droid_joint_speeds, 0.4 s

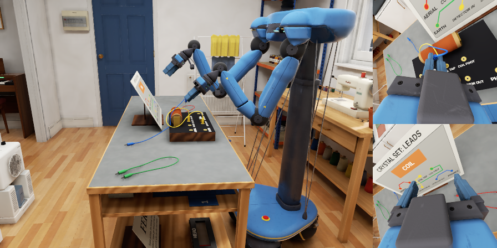R joints 0 34 120 0 -109 22, 645 -215 270, 71 0 -70, -27 -93 -27, 94. L joints -28 13 130 -24 -98 -29, 549 70 174, 75 5 -66, -44 -71 -55, 11. Torso joints 589. Base. Camera 701 1490 493, -10 -95 -31, -100 10 1

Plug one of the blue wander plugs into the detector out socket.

[0.00, 0.00, 0.00, 0.00, 0.00, 0.00, 0.00, -0.39, -0.23, 0.25, -0.15, -0.26, 1.66, 1.00, 0.000, 0.000, 0.000, 0.000]
